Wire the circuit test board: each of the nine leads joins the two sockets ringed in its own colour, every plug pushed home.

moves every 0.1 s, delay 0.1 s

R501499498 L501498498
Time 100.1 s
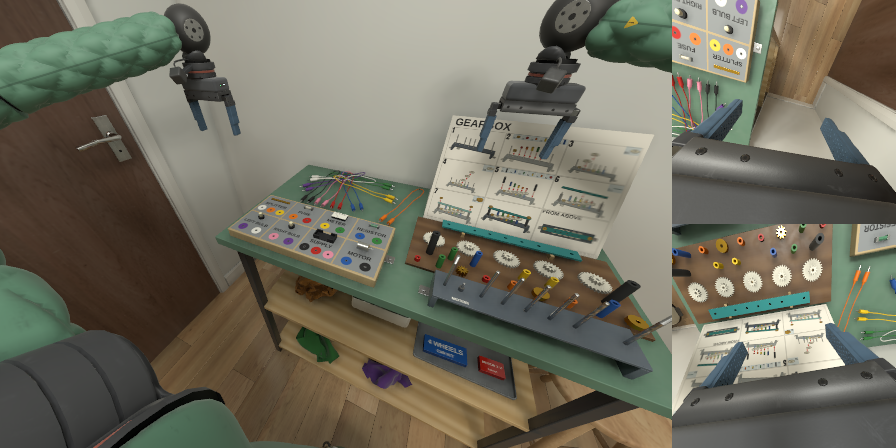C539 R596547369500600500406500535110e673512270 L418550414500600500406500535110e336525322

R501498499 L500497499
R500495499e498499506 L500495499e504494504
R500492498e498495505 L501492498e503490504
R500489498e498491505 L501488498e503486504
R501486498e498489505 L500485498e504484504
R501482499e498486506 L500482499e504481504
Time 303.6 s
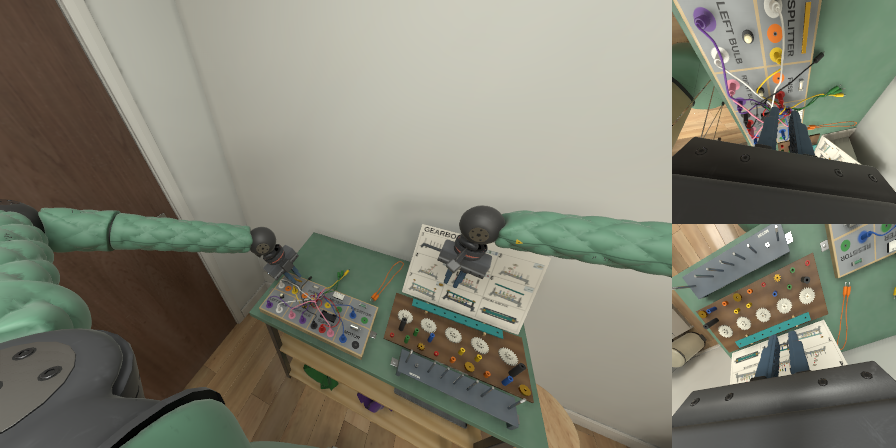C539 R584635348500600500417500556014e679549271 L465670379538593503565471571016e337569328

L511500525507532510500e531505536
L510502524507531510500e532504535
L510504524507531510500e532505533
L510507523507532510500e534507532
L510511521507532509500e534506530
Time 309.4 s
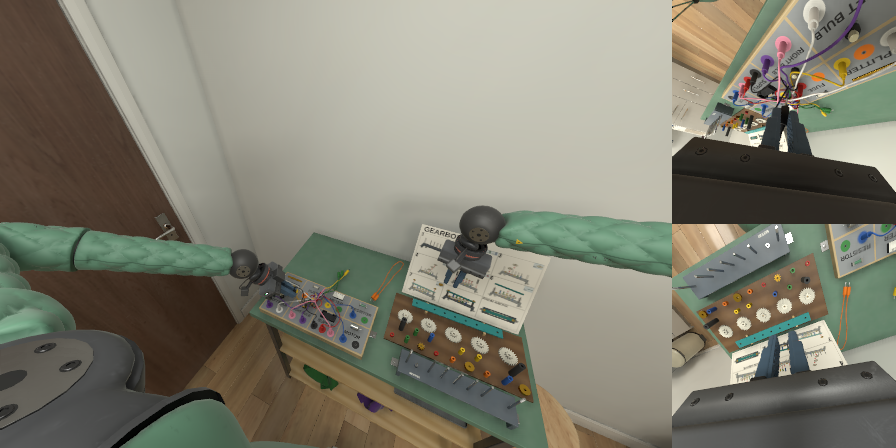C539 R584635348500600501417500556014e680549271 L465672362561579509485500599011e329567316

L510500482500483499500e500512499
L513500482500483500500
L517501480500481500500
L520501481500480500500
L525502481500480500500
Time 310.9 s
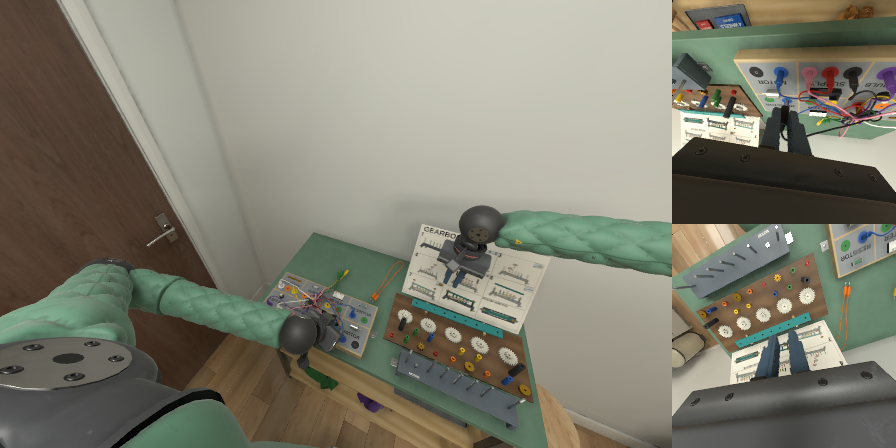C539 R583635348500600501417500556014e679549271 L502679337542578546426500567011e356615332

hold
hold
hold
hold
L509500495500499500500
L518501492
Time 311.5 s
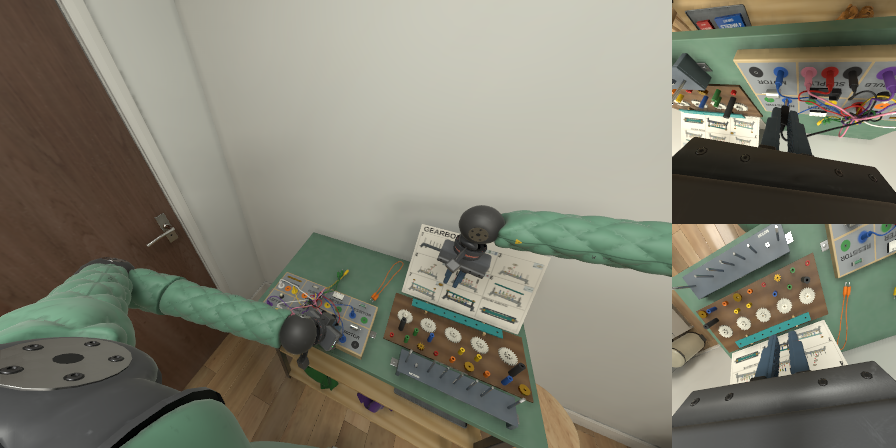C539 R583635348500600500417500556014e679549271 L502679337542578546426500567011e356615332

L523502490500498500500
L524504490
L524508490501498500500e530524508
L521511492501498500500
L515515494500498500500
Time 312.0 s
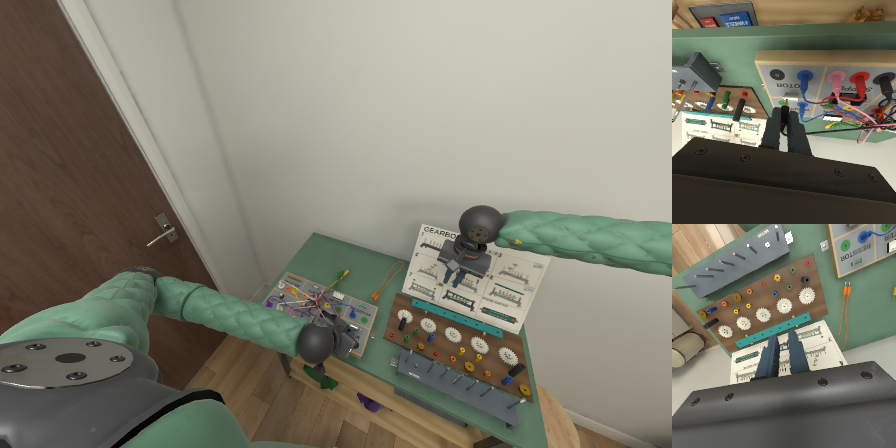C539 R583635348500600500417500556014e679549271 L513682333541578548424500565011e369627335

L508518496
L504515496
L501510497
L500506498
L500503499500500500500
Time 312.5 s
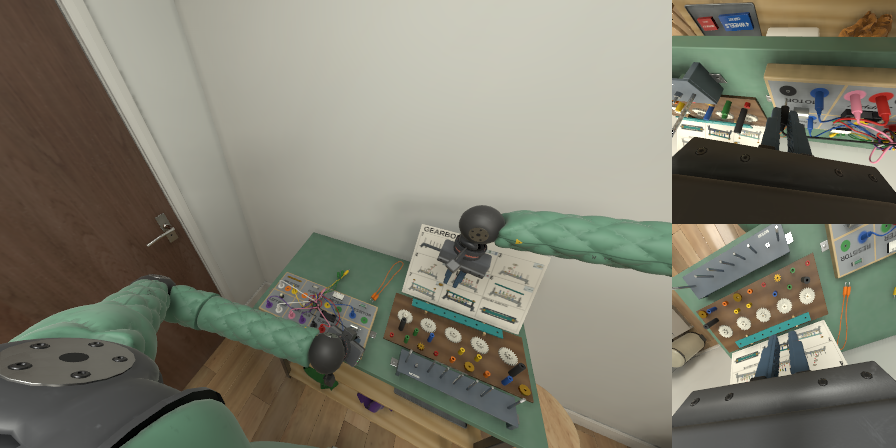C539 R583635348500600501417500556014e679549271 L517690332539578548422500563011e374634333

hold
hold
L500499498
hold
hold
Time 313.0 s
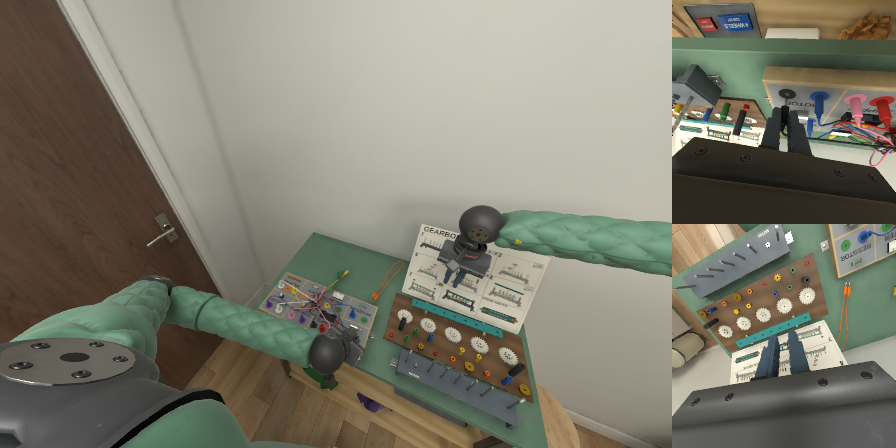C539 R583635348500600501417500556014e679549271 L517691332539578549422500563011e374634333

hold
hold
L500499498502500498500
L500499498504500497500
L500501498
